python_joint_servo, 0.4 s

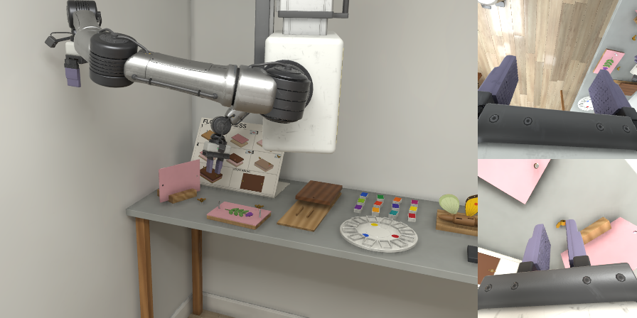R joints 2 85 -45 107 -96 40 -103, 321 -481 149, 12 24 -96, 86 46 22, 24. L joints 99 7 -79 67 -86 101 45, 595 -18 560, 4 -6 -100, -27 -96 5, 94. Torso joints 682. Base. Camera -1 1304 774, 12 -95 -30, -99 -13 1
right.servo_j([0.034, 1.486, -0.777, 1.864, -1.678, 0.697, -1.801])
right.gripper.move(0.024)
left.servo_j([1.734, 0.130, -1.377, 1.169, -1.503, 1.759, 0.786])
left.gripper.move(0.094)
torso.move(0.682)
base.move(0.000, 0.000, 0.000)

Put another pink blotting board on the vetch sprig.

right.servo_j([0.047, 1.508, -0.714, 1.652, -1.119, 0.715, -1.875])
